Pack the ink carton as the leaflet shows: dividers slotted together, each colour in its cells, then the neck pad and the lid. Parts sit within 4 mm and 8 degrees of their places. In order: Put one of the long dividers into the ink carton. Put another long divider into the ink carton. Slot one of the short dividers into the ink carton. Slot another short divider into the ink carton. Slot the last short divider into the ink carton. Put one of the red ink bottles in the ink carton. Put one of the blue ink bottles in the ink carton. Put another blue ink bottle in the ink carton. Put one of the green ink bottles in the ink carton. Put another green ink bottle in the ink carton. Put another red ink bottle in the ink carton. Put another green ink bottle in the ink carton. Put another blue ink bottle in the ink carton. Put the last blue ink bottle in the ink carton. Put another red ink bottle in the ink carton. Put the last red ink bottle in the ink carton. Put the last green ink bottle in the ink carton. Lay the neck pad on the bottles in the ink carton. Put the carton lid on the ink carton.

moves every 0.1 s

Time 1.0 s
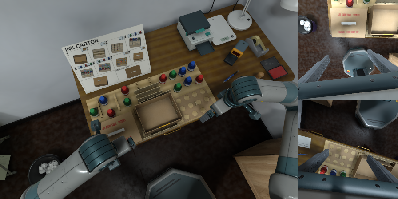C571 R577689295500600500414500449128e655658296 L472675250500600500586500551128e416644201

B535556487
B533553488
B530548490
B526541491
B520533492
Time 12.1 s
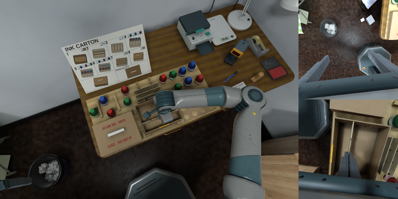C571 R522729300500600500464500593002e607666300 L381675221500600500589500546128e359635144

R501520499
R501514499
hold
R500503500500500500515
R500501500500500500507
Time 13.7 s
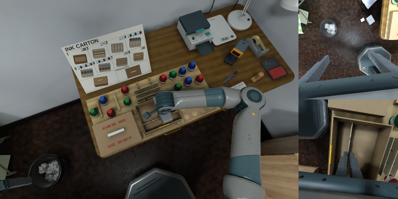C571 R522731300500600500464500593008e607666299 L381675221500600500589500546128e359635144

R510466530e503479501
R514478546500498500503
R517490556
R518496561500498500500
R519499561
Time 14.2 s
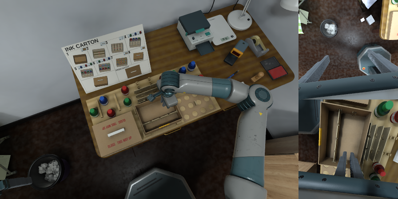C571 R527720319500600499462500593011e610660299 L381675221500600500589500546128e359635144

R518501559501498500500
R516503549
R512504537
R507503522
hold
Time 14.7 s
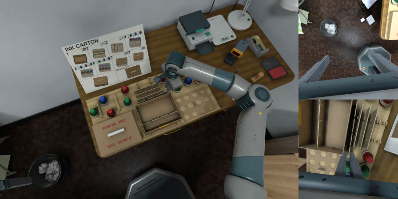C571 R533721338500600499461500592011e609660299 L382675221500600500589500546128e359635144

hold
hold
hold
hold
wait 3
R500505499
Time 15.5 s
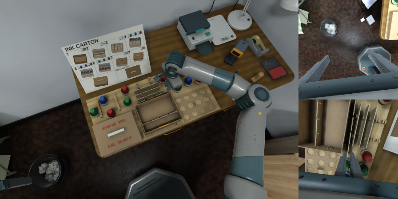C571 R533721339500600500460500592011e609660300 L381675221500600500589500546128e359635144

R500511499500499500500
R500522499
R500529499
R500530499500500500500
R501526499
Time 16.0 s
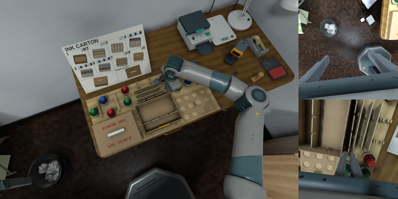C571 R533730339500600500460500591011e608664299 L381675221500600500589500546128e359635144

R500518500
R501514499
hold
R501504499
hold
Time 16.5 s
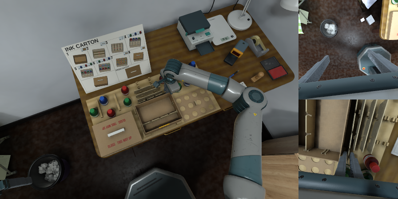C571 R533736339500600500460500592011e608667299 L382675221500600500589500546128e359635144

R501500499500500500488
hold
R501496500
R500485500
R500470500
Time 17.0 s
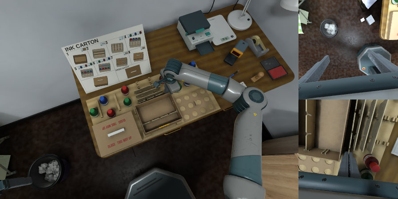C571 R533735339500600500460500592002e608666299 L382675221500600500589500546128e359635144

R500455499
R501446498e497476504
R501445494e499474503
R501451487
R503471469499502500500
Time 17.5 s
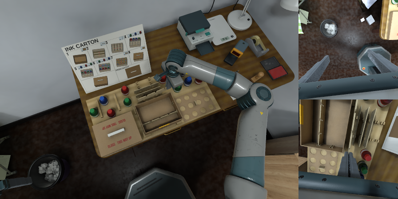C571 R533715338500600500460500592002e609657300 L382675221500600500589500546128e359635144

R505491452499503500500
R506504447499504500500
R505507454
R503504471499502500500
hold
